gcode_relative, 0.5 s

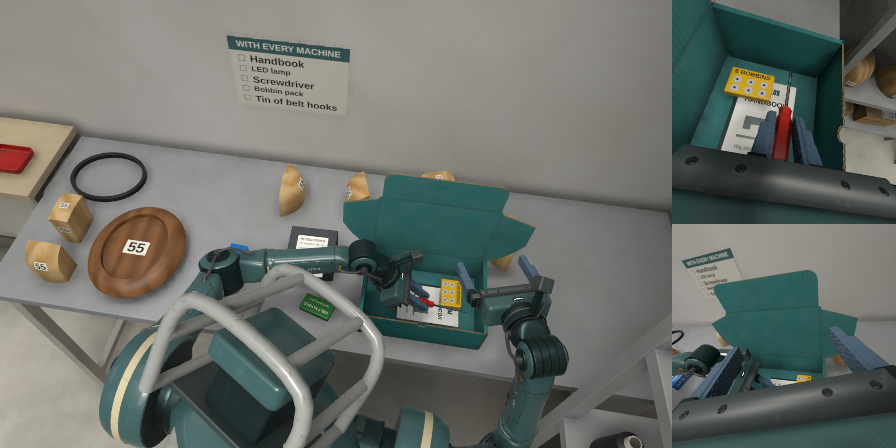R 445 -279 1143, 87 41 -27, 43 -90 1, 110. L 472 -178 897, 10 -71 -70, -99 -15 1, 21. Base. Camera -124 -139 1964, 56 17 -81, 30 -95 2

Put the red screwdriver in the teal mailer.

T2 G91 G1 X-0.9 Y1.1 Z-40.9 A0.0 B0.0 C0.0 S17.4
